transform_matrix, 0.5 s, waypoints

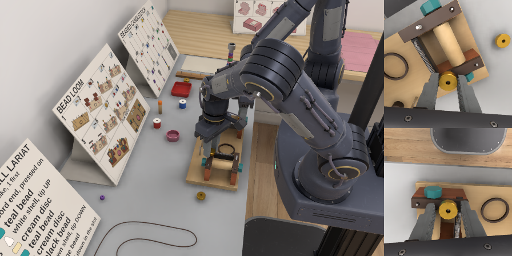R 301 -119 95, 0 0 -100, -13 99 0, 36. L 382 80 95, 0 0 -100, 53 85 0, 26. Base. Camera 325 891 813, 11 -78 -62, -98 -18 4
right matrix: -0.991 -0.131 0.001 0.301 -0.131 0.991 0.000 -0.119 -0.001 0.000 -1.000 0.095; gripper: 0.036
left matrix: -0.846 0.533 0.001 0.382 0.533 0.846 -0.004 0.080 -0.003 -0.003 -1.000 0.095; gripper: 0.026
base: 0.000 0.000 0.000

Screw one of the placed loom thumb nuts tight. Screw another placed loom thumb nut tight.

right matrix: -0.948 -0.318 -0.001 0.301 -0.318 0.948 -0.001 -0.118 0.001 0.000 -1.000 0.094; gripper: 0.034
left matrix: -0.935 0.355 0.000 0.382 0.355 0.935 -0.004 0.081 -0.001 -0.004 -1.000 0.095; gripper: 0.041
